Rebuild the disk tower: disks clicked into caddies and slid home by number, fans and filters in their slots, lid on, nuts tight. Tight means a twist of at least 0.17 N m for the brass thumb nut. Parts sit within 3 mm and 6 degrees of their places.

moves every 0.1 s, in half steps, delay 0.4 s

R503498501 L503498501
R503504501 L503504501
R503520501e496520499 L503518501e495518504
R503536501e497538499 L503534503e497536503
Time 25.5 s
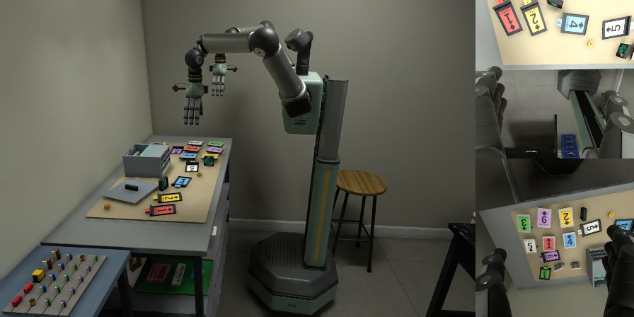C523 R476576677501600501485501401126t500425645i523574647m500574647r477574647e539498723 L456583573500600500515500599126t500576645i523426647m500426647r477426647e523507539

R503540503e499546498 L503540501e497544503
R503534503e501542496 L503534501e497540505
R504524501e499530496 L503522501e497528505
R504508501
L505498503
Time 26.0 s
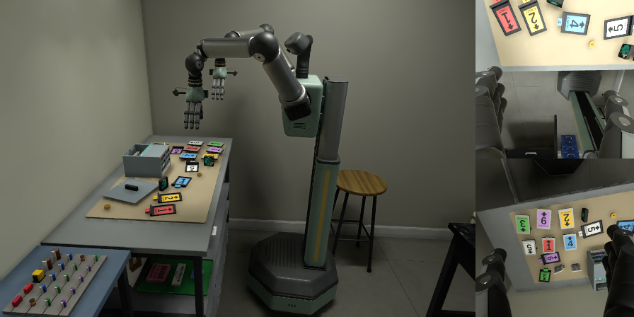C523 R476582677501600501485501401126t500425645i523574647m500574647r477574647e538502723 L456589573500600500515500599126t500576645i523426647m500426647r477426647e523511539

hold
hold
hold
B500500502
B500502508
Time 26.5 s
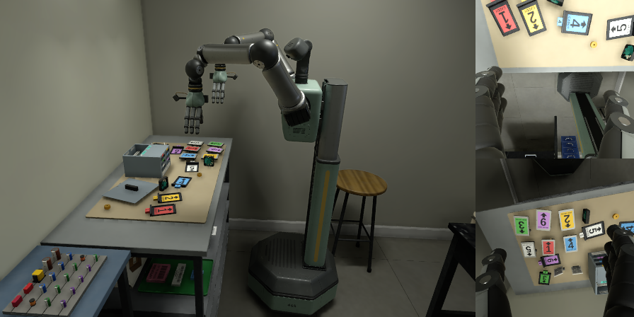C523 R476586677501600501485501401126t500425645i523574647m500574647r477574647e539508723 L456593573500600500515500599126t500576645i523426647m500426647r477426647e523517539

B501504518
B502507528
B502509539
B502511548
B502513556
B502515563
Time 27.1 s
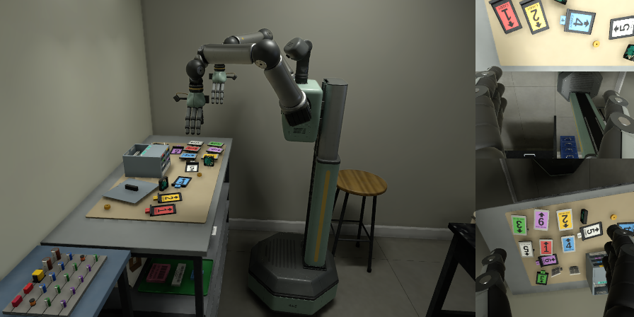C523 R475586674501600500488500401126t500425645i523574647m500574647r477574647e536508721 L457593570500600500513500599126t500576645i523426647m500426647r477426647e526517536

B502516569
B503517574
B503518577
B503518577
B503518578
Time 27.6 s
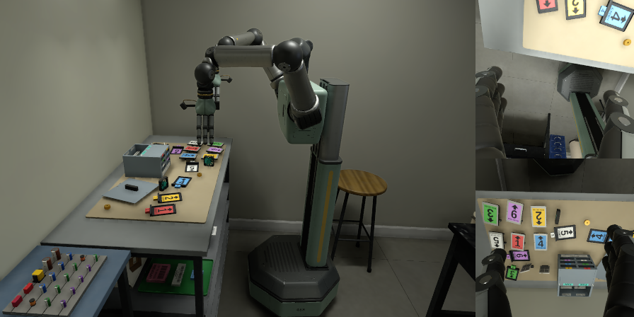C523 R469586645501600501507501400126t500425645i523574647m500574647r477574647e520508703 L471593539500600500493500600126t500576645i523426647m500426647r477426647e545517519

B503518577
B502518575
B502517570
B502515564
B503513557
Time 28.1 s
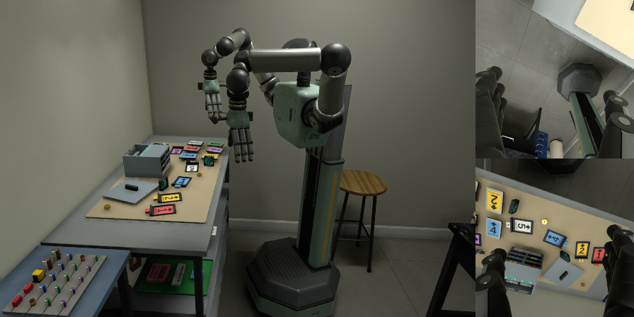C523 R470586599501600501536501407126t500425645i523574647m500574647r477574647e502508670 L503593499500600500465500594126t500576645i523426647m500426647r477426647e579517502

B502511548
B502509540
L499498504 B501506530
B501504520
B500502509
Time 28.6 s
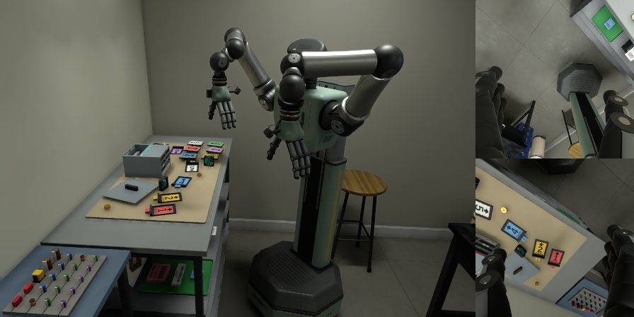C523 R483586561500600501558501419126t500425645i523574647m500574647r477574647e495508638 L540593472500600500442500582126t500576645i523426647m500426647r477426647e612517494

hold
hold
hold
hold
hold
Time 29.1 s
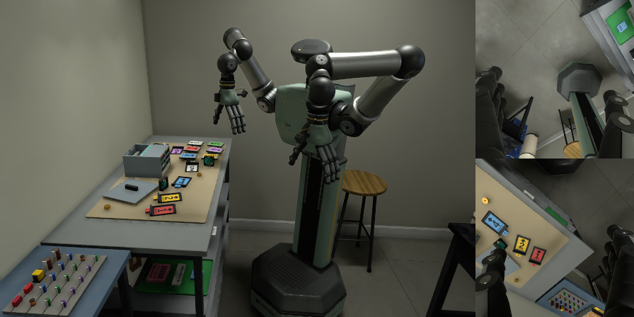C523 R490586548500600501566501425126t500425645i523574647m500574647r477574647e494508625 L556593465500600500434500575126t500576645i523426647m500426647r477426647e625517494

hold
R501500504
R501504504499500496500
R503510503498498492500
R506514505497498490500
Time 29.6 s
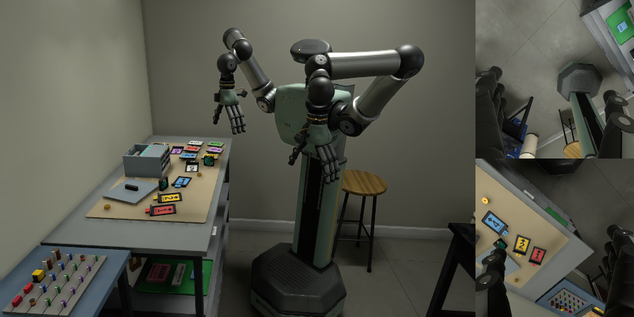C523 R489586548500600501566501425126t500425645i523574647m500574647r477574647e495508625 L555593465500600500434500575126t500576645i523426647m500426647r477426647e625517494

R508516504496498489500e467524502
R510520505496498487500e459530504
R510524505495496485500e454534508
R510524505494498481500e451540511
R511526507493498479500e448548514
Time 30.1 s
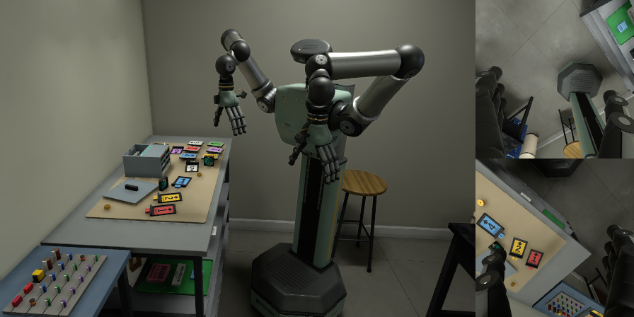C523 R490588548505600500567497426126t500425645i523574647m500574647r477574647e491510626 L555593465500600500434500575126t500576645i523426647m500426647r477426647e625517494

R511528509491498478500e445556519
R509528510490500476500e443562524
R508526512490502474500e444568528
R505526515490504474500e446574534
R501526516488506474500e450580541
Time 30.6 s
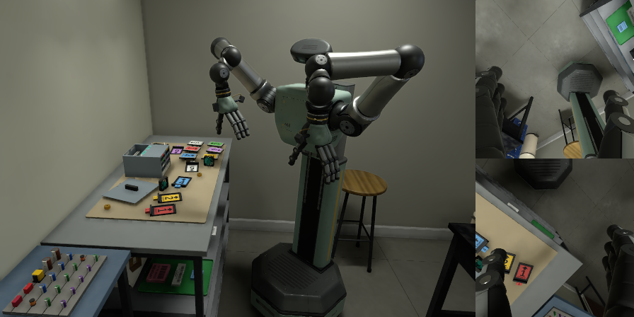C523 R493594548520598496567483428126t500425645i523574647m500574647r477574647e479520629 L555593465500600500434500575126t500576645i523426647m500426647r477426647e625517494

R496526520488508474500e454584548
R491526524488512474500e460588554
R486528528486514475500e469588562
R481528533487516477500e478588570
R476530539489520478500e487588573
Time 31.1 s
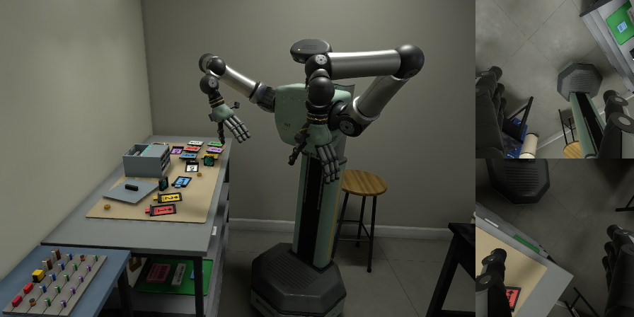C523 R495602551543589486558461429126t500425645i523574647m500574647r477574647e464539639 L555593465500600500434500575126t500576645i523426647m500426647r477426647e625517494

R470532545490522482500e498580580
R465532551491524484500e510572585
R463534556493528485500e519568588
R461536564496530489500e530556591
R461538571500530494500e538542589
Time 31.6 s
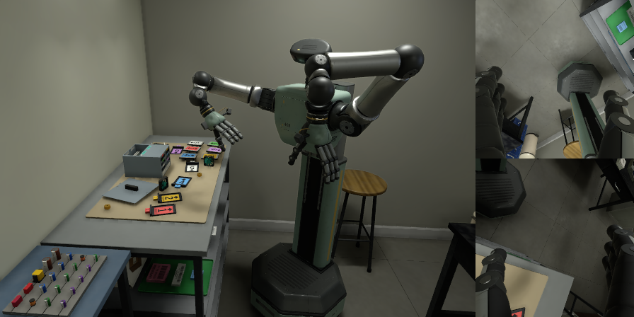C523 R491610558558575469537442428126t500425645i523574647m500574647r477574647e456563657 L555593465500600500434500575126t500576645i523426647m500426647r477426647e625517494

R461538575503530495500e544526587
R462536581506530498500e551514583
R464534587509530501500e556502579
R470532591512528505500e559486576
R472526591515526508500e561476569
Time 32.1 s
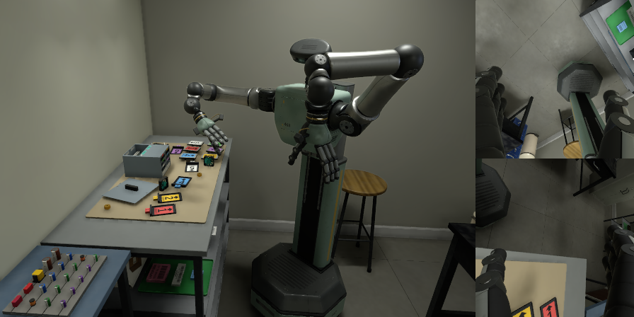C523 R480619574556566450510435425126t500425645i523574647m500574647r477574647e463579683 L555593466500600500434500575126t500576645i523426647m500426647r477426647e625517494

R475522589518526509500e560464557
R480518592520524511500e560452546
R484512589521520512500e557442537
R486506584523516512500e548442525
R489502579525514513500e543436516
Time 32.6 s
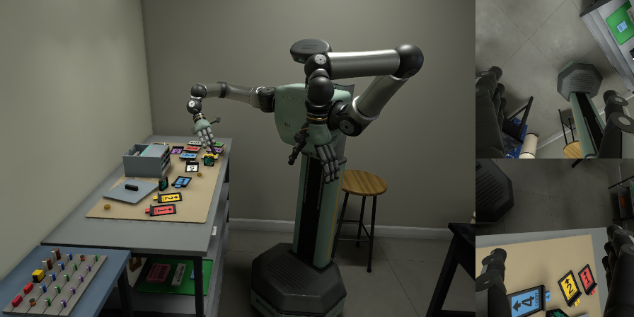C523 R469629597539572443489442419126t500425645i523574647m500574647r477574647e479578705 L555593466500600500434500575126t500576645i523426647m500426647r477426647e625517494

R492498574525512513500e540432508
R495496566525508513500e535430499
R498492559525506513500e529434493
R500490552524504511500e523436487
R500486546522502510500e519438481
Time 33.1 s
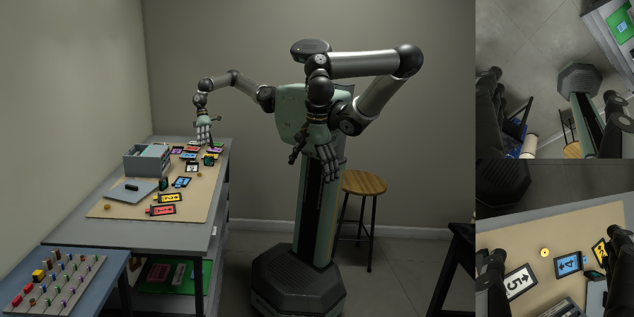C523 R464632621520586453479457412126t500425645i523574647m500574647r477574647e495561715 L555593466500600500434500575126t500576645i523426647m500426647r477426647e625517494

R500488540522500510500e516444478
R500488534520500511500e514448477
R502488527517500507500e509454476
R503488522514498506500e507460477
R502490518514498506500e504468478
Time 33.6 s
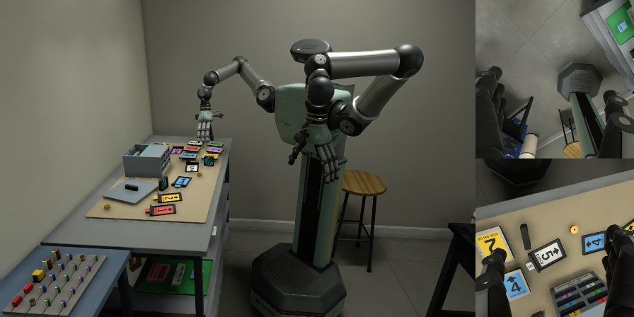C523 R462631637508596473478475406126t500425645i523574647m500574647r477574647e503543714 L555593466500600500434500575126t500576645i523426647m500426647r477426647e625517494

R500490515512498505500e503474482
R502494512508500504500e502480485
R502496508505500503500
hold
R503498501
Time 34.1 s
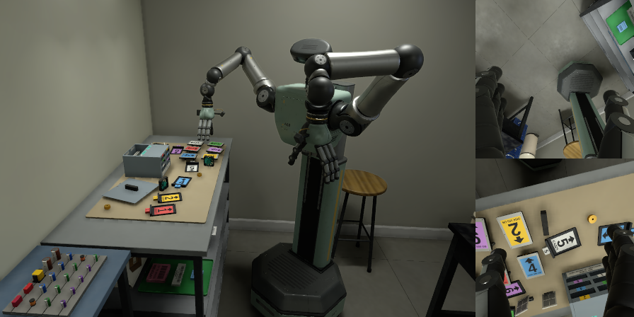C523 R461628644500599489481489402126t500425645i523574647m500574647r477574647e507531708 L555593465500600500434500575126t500576645i523426647m500426647r477426647e625517494

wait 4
R503498501
R505496503
hold
R503498501
hold
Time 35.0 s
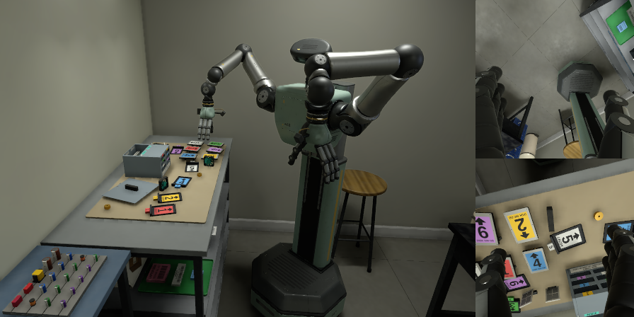C523 R461627646499600493481493402126t500425645i523574647m500574647r477574647e507528706 L555593465500600500434500575126t500576645i523426647m500426647r477426647e625517494

R502500499
R503518501t500504500i500496500m500496500r500496500
R504542501t500507500i500493500m500493500r500493500
R504570501t500510500i500490500m500490500r500490500
R504594501t500510500i500489500m500489500r500489500
R504592501t500509500i500489500m500489500r500489500
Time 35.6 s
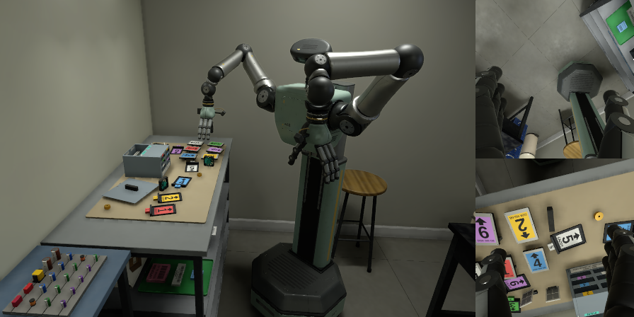C523 R461627646499600493481493402126t500425645i523574647m500574647r477574647e508528706 L555593465500600500434500575126t500576645i523426647m500426647r477426647e625517494

R506572498500498500500t500508500i500489500m500489500r500489500
R504542501t500506500i500489500m500489500r500489500
R504514501500500500500t500506499i500489499m500489499r500489499
Rt500506499i500489499m500489499r500489499
Rt500508499i500489500m500489500r500489500
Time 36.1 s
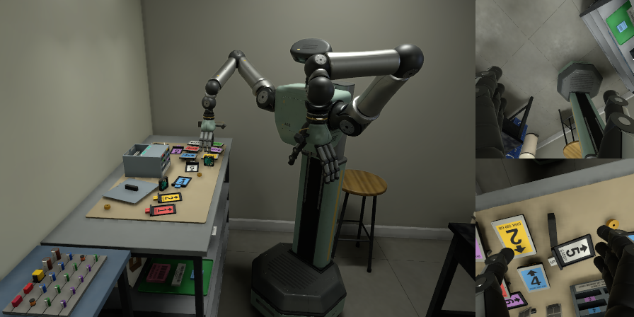C523 R462647646499600493481493402106t500437646i523560647m500560647r477560647e497537707 L555593465500600500434500575126t500576645i523426647m500426647r477426647e625517494

Rt500509499i500489500m500489500r500489500
Rt500510499i500488500m500488500r500488500
Rt500510500i500488500m500488500r500488500
Rt500510500i500488500m500488500r500488500
Rt500510500i500488500m500488500r500488500
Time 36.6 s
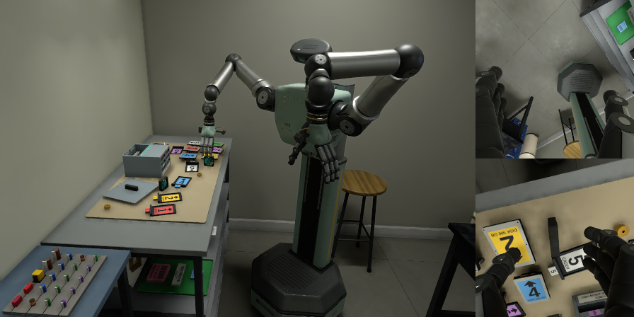C523 R463653646500600493482493402081t500445645i523544646m500544646r477544646e494541706 L555593466500600500434500575126t500576645i523426647m500426647r477426647e625517494

Rt500511500i500495500m500495500r500495500
Rt500512500i500495500m500495500r500495500
Rt500512500
Rt500512500
Rt500505499i500496499m500496499r500496499
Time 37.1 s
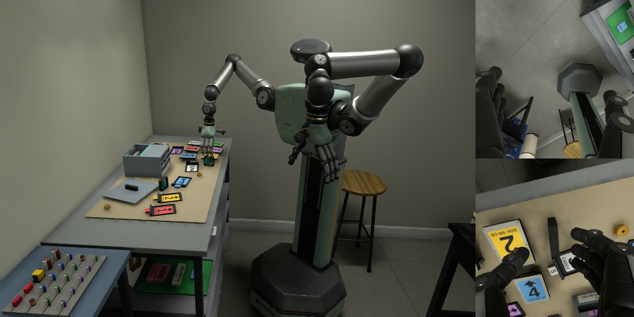C523 R463653646500600493482493402052t500458645i523527646m500527646r477527646e494541706 L555593465500600500434500575126t500576645i523426647m500426647r477426647e625517494

Rt500500501i500500501m500500501r500500501
Rt500501500i500500501m500500501r500500501
Rt500504499i500499500m500499500r500499500
Rt500515496i500493498m500493498r500493498
Rt500502500i500500499m500500499r500500499
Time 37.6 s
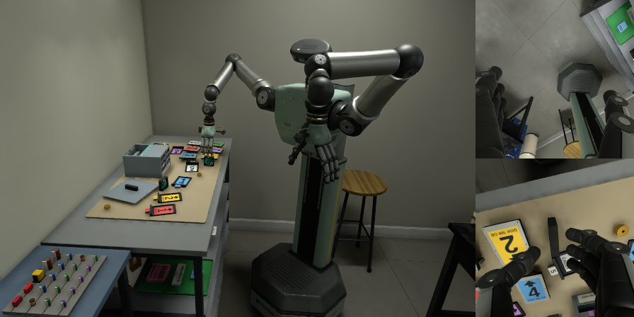C523 R463653646500600493482493402032t500473645i523522646m500522646r477522646e494541706 L555593465500600500434500575126t500576645i523426647m500426647r477426647e625517494

Rt500500501i500502500m500502500r500502500
hold
hold
hold
hold
hold
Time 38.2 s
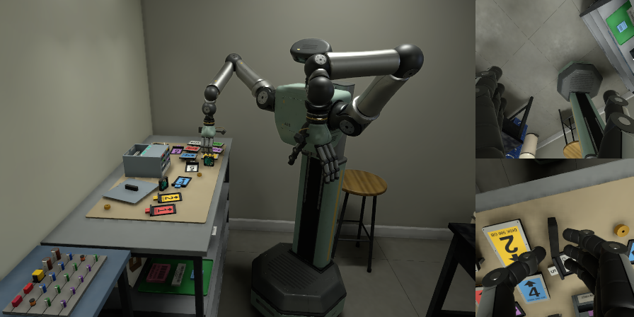C523 R463653646500600493482493402024t500478644i523520646m500520646r477520646e494541706 L555593465500600500434500575126t500576645i523426647m500426647r477426647e625517494

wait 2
R502502499
R502514499
R502526499e484512495
R502530499
R503524501
R501512502
hold
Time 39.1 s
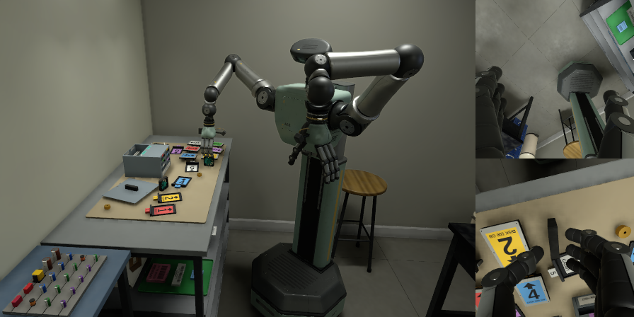C523 R463655646500600493482493402028t500476645i523522646m500522646r477522646e493542706 L555593465500600500434500575126t500576645i523426647m500426647r477426647e625517494

hold
Rt500501500
R502498499t500504500i500496500m500496500r500496500
Rt500505500
Rt500505500i500496500m500496500r500496500
Rt500505500i500496500m500496500r500496500
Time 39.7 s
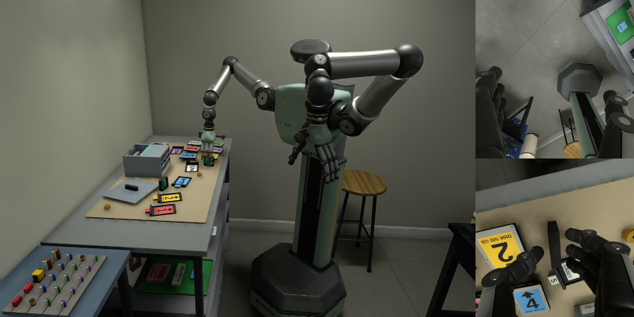C523 R462659646500600493482493402028t500476645i523522646m500522646r477522646e491544706 L555593466500600500434500575126t500576645i523426647m500426647r477426647e625517494

Rt500505500i500496500m500496500r500496500
Rt500505500i500496500m500496500r500496500
Rt500505500i500496500m500496500r500496500
Rt500505500i500496500m500496500r500496500
Rt500499500i500495500m500495500r500495500
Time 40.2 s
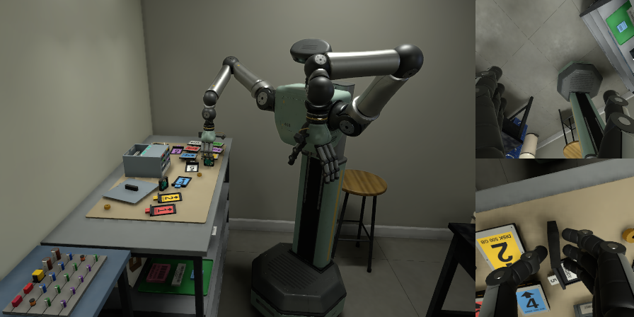C523 R462659646500600493482493402018t500482645i523518646m500518646r477518646e490544706 L555593465500600500434500575126t500576645i523426647m500426647r477426647e625517494

Rt500503499i500499500m500499500r500499500
Rt500507497i500498499m500498499r500498499
R503500501500502500500t500513495i500497498m500497498r500497498
R504486499500508500500i500496498m500496498
R506466494500518500500i500494498m500494498r500494498
R510468484502542499500
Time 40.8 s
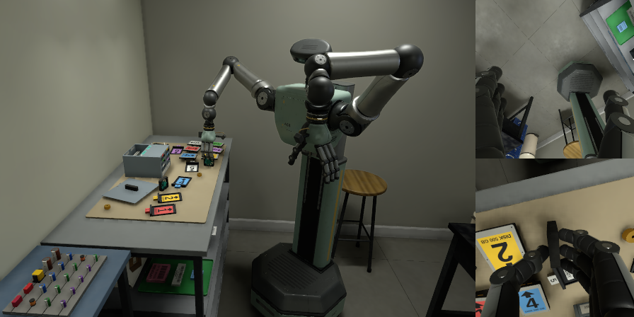C523 R462659646499600493482493402011t500484646i523513647m500513647r477513647e491544706 L555593465500600500434500575126t500576645i523426647m500426647r477426647e625517494

R514486477502570499500
R514500472500584500500
R516504472500588500500
R515504474500580500500
R514504479499568503500
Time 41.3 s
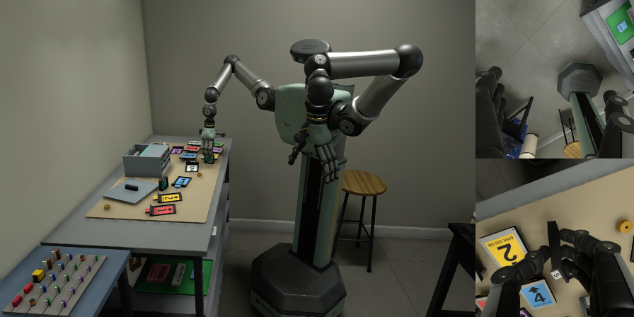C523 R463655644499600494465494406009t500487645i523514646m500514646r477514646e492543706 L555593466500600500434500575126t500576645i523426647m500426647r477426647e625517494

R508502487499546503500
hold
hold
R503506501
R504512501501500502500
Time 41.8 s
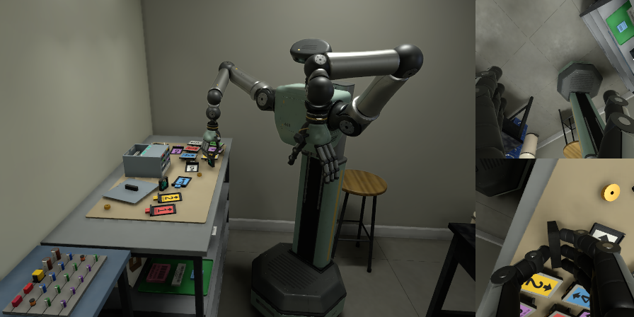C523 R467656637495600497411494454009t500487645i523514647m500514647r477514647e485552704 L555593465500600500434500575126t500576645i523426647m500426647r477426647e625517494

R504516501
R503514501
R503508501
hold
hold
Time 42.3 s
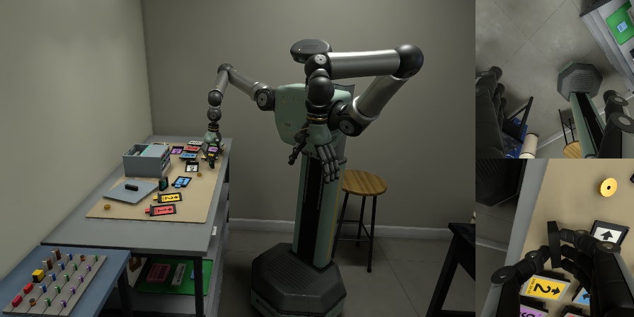C523 R467657636494600497408493462009t500487645i523514647m500514647r477514647e483554704 L555593465500600500434500575126t500576645i523426647m500426647r477426647e625517494

Rt500505498i500497499m500497499r500497499
Rt500501500i500499500m500499500r500499500
Rt500499500i500501500m500501500r500501500
hold
Rt500499500i500502500m500502500r500502500
hold
Rt500495500i500505500m500505500r500505500
Rt500490500i500508500m500508500r500508500
Rt500488500i500511500m500511500r500511500
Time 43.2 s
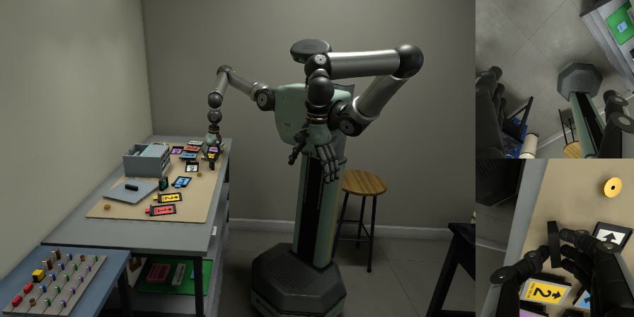C523 R467659636493600497408493462012t500485645i523515647m500515647r477515647e482556704 L555593465500600500434500575126t500576645i523426647m500426647r477426647e625517494

Rt500487500i500512500m500512500r500512500
Rt500487500i500512500m500512500r500512500
Rt500487500i500512500m500512500r500512500
Rt500487500i500512500m500512500r500512500
Rt500487500i500512500m500512500r500512500
